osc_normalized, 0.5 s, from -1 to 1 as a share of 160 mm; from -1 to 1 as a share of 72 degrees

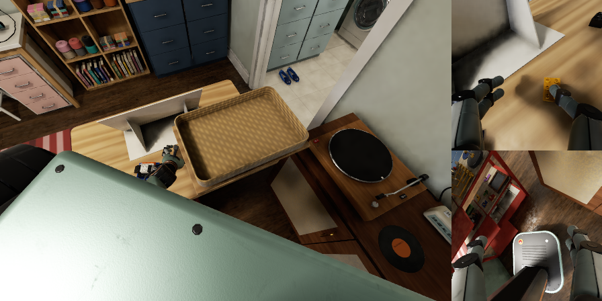R 170 -175 765, 48 34 -81, 0 -92 -39, 126, tips 0 -75 146, 12 74 147, -12 74 147. L 416 379 882, 72 26 -64, 13 -96 -25, 75, tips 0 47 146, 12 -45 147, -12 -46 147. Base. Camera 110 24 1669, 44 18 -88, 37 -93 0

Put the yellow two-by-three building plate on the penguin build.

[0.000, 0.000, 0.000, 0.000, 0.000, 0.000, -1.00, 0.000, 0.000, 0.000, 0.000, 0.000, 0.000, 0.000, 0.000, 0.000, 0.003, 0.018, -0.053, 0.000, 0.000, 0.000, -0.19, 0.000, 0.000, 0.000, 0.000, 0.000, 0.000, 0.000, 0.000, 0.000, 0.000, 0.000, 0.000]
